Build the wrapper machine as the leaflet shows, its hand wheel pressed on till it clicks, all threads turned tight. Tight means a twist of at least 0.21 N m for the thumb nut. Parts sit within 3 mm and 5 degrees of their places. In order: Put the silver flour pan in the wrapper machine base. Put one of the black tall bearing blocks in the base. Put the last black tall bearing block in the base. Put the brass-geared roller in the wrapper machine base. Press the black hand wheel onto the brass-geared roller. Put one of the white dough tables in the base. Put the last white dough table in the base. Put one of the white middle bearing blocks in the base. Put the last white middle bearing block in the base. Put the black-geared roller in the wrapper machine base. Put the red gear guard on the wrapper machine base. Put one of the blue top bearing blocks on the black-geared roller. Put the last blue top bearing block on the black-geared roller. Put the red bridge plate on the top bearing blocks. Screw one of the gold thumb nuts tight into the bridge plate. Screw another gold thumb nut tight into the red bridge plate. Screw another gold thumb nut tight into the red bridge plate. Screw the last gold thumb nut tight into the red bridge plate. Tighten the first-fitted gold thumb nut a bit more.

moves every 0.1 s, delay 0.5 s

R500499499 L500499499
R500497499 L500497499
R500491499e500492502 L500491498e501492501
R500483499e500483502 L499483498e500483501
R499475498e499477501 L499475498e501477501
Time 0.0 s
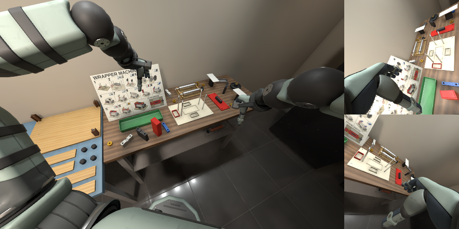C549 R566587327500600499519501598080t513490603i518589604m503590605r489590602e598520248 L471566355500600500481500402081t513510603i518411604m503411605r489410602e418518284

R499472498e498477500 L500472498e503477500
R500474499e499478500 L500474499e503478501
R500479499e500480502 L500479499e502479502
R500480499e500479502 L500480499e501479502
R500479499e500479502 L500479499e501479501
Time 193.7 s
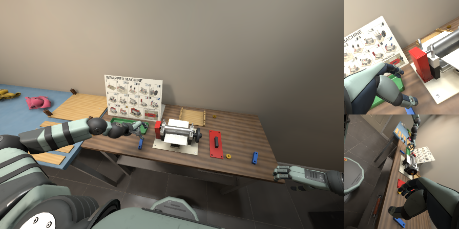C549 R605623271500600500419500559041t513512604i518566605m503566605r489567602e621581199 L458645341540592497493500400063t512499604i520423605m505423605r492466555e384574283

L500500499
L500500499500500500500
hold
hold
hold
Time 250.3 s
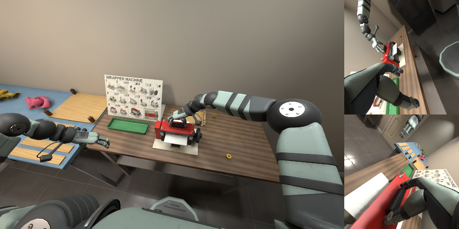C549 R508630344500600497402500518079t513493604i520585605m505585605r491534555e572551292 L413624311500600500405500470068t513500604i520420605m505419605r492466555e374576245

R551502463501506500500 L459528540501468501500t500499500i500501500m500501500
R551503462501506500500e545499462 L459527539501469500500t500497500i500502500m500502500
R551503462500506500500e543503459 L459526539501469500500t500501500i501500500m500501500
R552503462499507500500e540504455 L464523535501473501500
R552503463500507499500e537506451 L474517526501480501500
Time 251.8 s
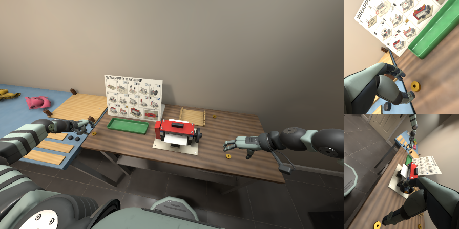C549 R572620298500600500411500546079t513493604i520585606m505585605r491534555e623552229 L368655356500600500490500400040t513487604i520434605m505434605r492466555e378576271

R525501481499504499500e496501482
R526501481500503499500e496492479
R526501480500503500500e496489479
R521500484500503500500e497492485
R514500489e498494491
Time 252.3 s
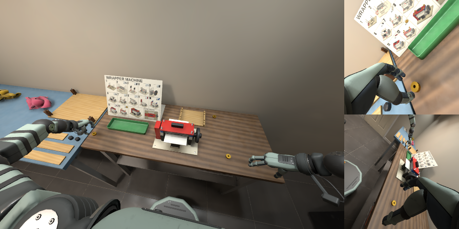C549 R592622282499600500415499553079t513493604i520585606m505585605r491534555e624582211 L368655357500600500490500400040t513487604i520434605m505434605r492466555e378576271

R507500495e500495497
Re500498500
hold
hold
hold
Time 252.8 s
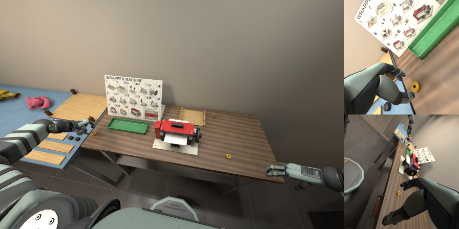C549 R605623273499600500419500558079t513493604i520585606m505585605r491534555e622581201 L368655357500600500490500400040t513487604i520434605m505434605r492466555e378576271

hold
hold
R499501499
hold
hold
L500500499
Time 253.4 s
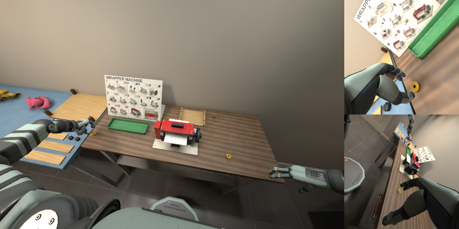C549 R607623272500600500419500559079t513493604i520585606m505585605r491534555e622580200 L368655357500600500490500400040t513487604i520434605m505434605r492466555e378576271

L500502499
L500505499
L501511500
L501517500
L501519500
L500518499499499500500
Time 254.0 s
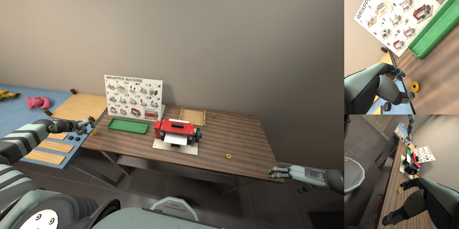C549 R606623272500600500419500559079t513493604i520585606m505585605r491534555e622580200 L368656357500600500490500400040t513487604i520434605m505434605r492466555e378576271

L500512499
L500506499500500500500
hold
L500500499
hold
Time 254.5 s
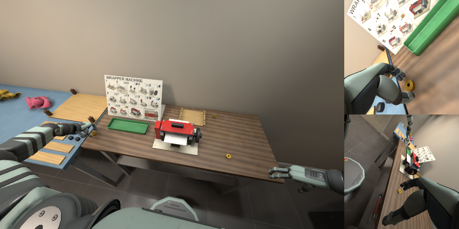C549 R606623272500600500419500559079t513493604i520585606m505585605r491534555e622580199 L368663357500600500490500400040t513487604i520434605m505434605r492466555e380578274

L500499499
Lt500498500i500502500m500502500
Lt500495500i500505500m500505500
hold
Lt500496500i500505500m500505500
Lt500496500i500505500m500505500
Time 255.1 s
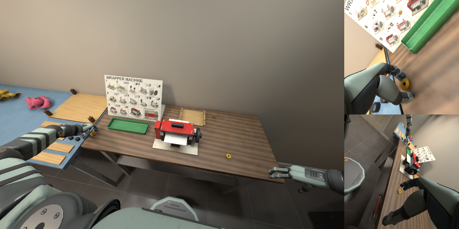C549 R606623272500600500419500559079t513493604i520585606m505585605r491534555e622580199 L368666357500600499491500400040t513487604i520434605m505434605r492466555e381579276

Li500505500m500505500
Lt500496500i500505500m500505500
Lt500496500i500505500m500505500
Lt500501500i500505500m500503500
Lt500496499i500502499m500502499
Lt501487497i499504498m500504498r500500498
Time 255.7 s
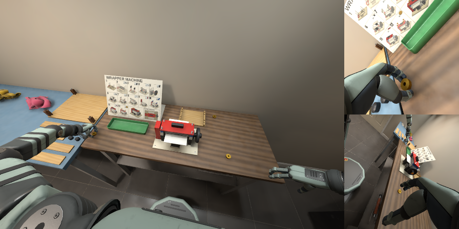C549 R606623272500600500419500559079t513493604i520585606m505585605r491534555e622580199 L368666357500600500491500400028t513482604i520441605m505441605r492466555e381579276

Lt502479494i499506497m500507496
Lt502480494i499508498m500508497r500500498
L500498499t501481494i499509497m499510496r500500498
L501496499r500500498
L507491499i499510497r500500498
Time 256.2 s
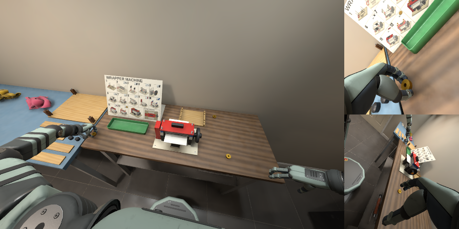C549 R606623272500600500419500559079t513493604i520585606m505585605r491534555e622580199 L368666357500600500491500400023t513481605i520446606m505446605r492466555e381579276

L515487500r500500498
L530483500500499500500
L543480499500498500500i498508498r500500498
L553478500500498500500
L556478500500498500500r500499498
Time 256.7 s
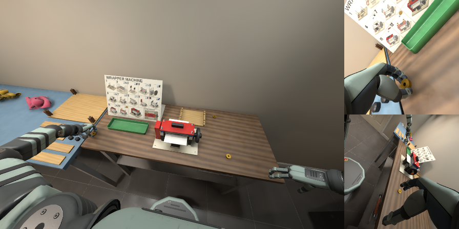C549 R606623272500600500419500559079t513493604i520585606m505585605r491534555e622580199 L368666357500600499491499400020t513478604i520446605m505445605r492466552e381579276

L557479501500498500500
L558479501500498500500
L557480500500498500500
L558479500500498500500i499509497r500499499
L557479500500498500500e513494527
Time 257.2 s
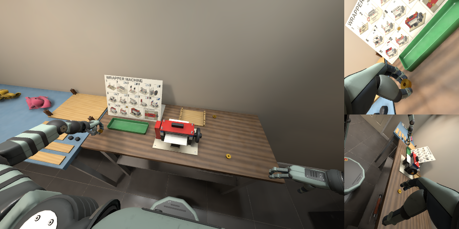C549 R606623272500600500419500559079t513493604i520585606m505585605r491534555e622580200 L385657357500600500493500400019t513478604i520446605m505445605r492466549e378576271

L557479501500498500500
L556480500499498500500
R500499499 L557479501500498499500
L557479501500498499500
L557479500500497500500e541486541
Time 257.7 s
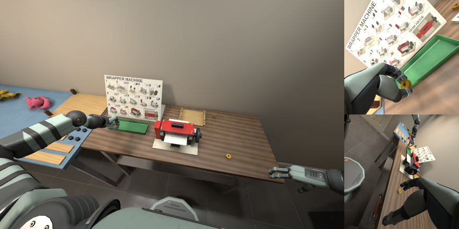C549 R606623272500600500419500559079t513493604i520585606m505585605r491534555e622580199 L413647357499600500497500400019t513478604i519446605m504445605r492465548e381573277

L558479500e548481539
L557480500499498500500e552469532
L557479501500498500500e559458525
L555480500500497500500t500482494e563457517
L547486499e555471511
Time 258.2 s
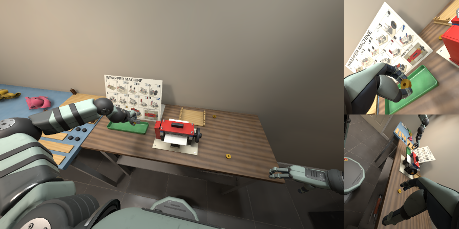C549 R606623272500600500419500559079t513493604i520585606m505585605r491534555e621580199 L446635357500600500500500400019t513478604i520446605m504445605r492464547e394566295

L539493499500498499500e545483507
L523502500e530493504
L510506500e518497502
L502505499
L500502499
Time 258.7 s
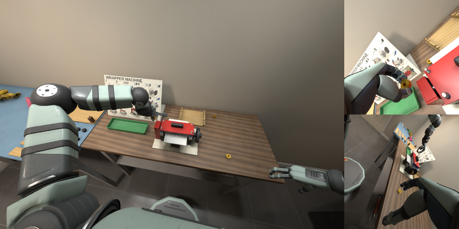C549 R606623272500600500419500559079t513493604i520585606m505585605r491534555e621580199 L476625357499600499505499400019t513478604i520446605m504445605r492464547e423549310

hold
hold
L499499499
hold
hold
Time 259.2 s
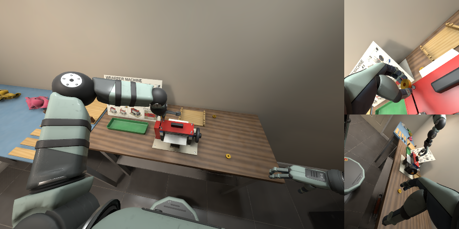C549 R606623272500600500419500559079t513493604i520585606m505585605r491534555e621580199 L488625357500600499507499400019t513478604i520446605m504445605r492464547e436544312

hold
L498499499
L497499499
hold
hold
hold
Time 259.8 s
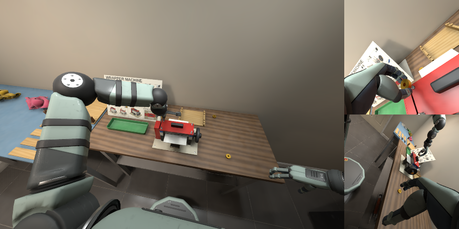C549 R606623272500600500419500559079t513493604i520585606m505585605r491534555e621580199 L489625357500600499506499400019t513478604i520446605m504445605r492464547e437545312

L499501499501500501500
L499502498
L499502498
L499502499
hold
hold
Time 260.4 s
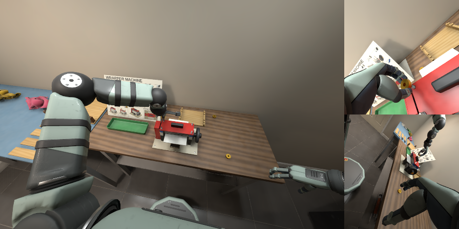C549 R606623272500600500419500559079t513493604i520585606m505585605r491534555e621580199 L488625357500600499507499400019t513478604i520446605m504445605r492464547e436545312

hold
hold
hold
hold
L499500499
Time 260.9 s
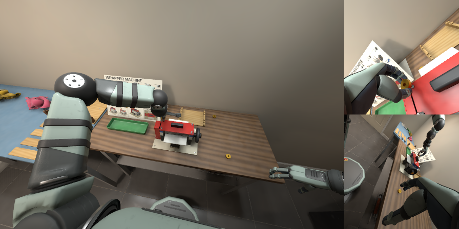C549 R606623272500600500419500559079t513493604i520585606m505585605r491534555e621580199 L488627357499600500507500400019t513478604i520446605m504445605r492464547e437545313

L499502499501500500500
L499505499
L499505499
L499503499
L499501499
hold
L499500499
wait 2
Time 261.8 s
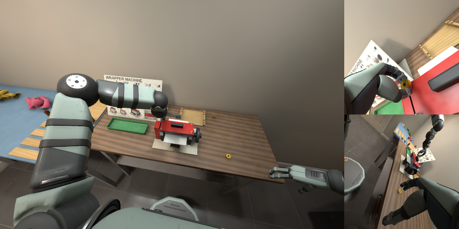C549 R606623272500600500419500559079t513493604i520585606m505585605r491534555e621580199 L488628357499600501506501400019t513478604i520446605m504445605r492464547e437546313

hold
L498500499500502500500
L499502499500504500500
L499504499500510500500
L499505498500518500500
L498504498500530500500
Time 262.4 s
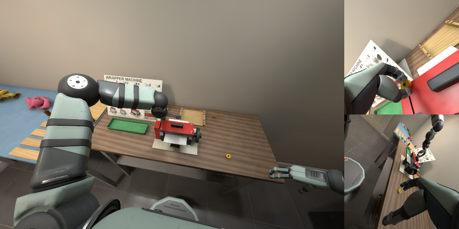C549 R606623272500600500419500559079t513493604i520585606m505585605r491534555e621580199 L488629357499600501506501400019t513478604i520446605m504445605r492464547e438546313

L499502498500541500500
L499502498499547500500e456515489
L499502498499547500500
L499502498500539499500
L499501498500528499500
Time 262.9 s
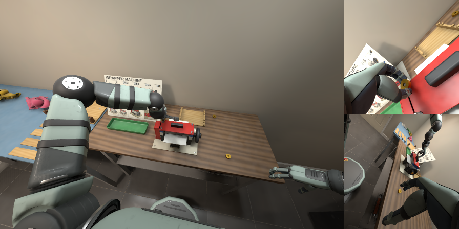C549 R606623272500600500419500559079t513493604i520585606m505585605r491534555e621580199 L488631357498600501491501400019t512478604i520446605m504445605r492464547e433547313

L499501498500515500500
hold
L499501499499501500500
hold
hold
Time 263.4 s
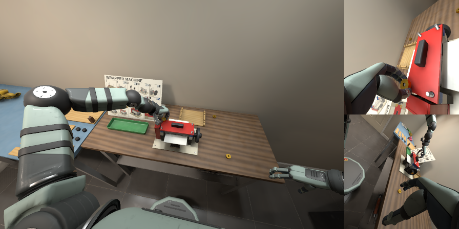C549 R606623272500600500419500559079t513493604i520585606m505585605r491534555e621580199 L489631357499600502425501434019t513478604i520446605m504445605r492464547e416552308

L500501509499501500500t500486496i499506498m500508497
L503500518498501500500t500495499i500502499m500503499
L508499522t499499500i500499501m500498501
L515500521
L522501510t501496499i500497500m500495501
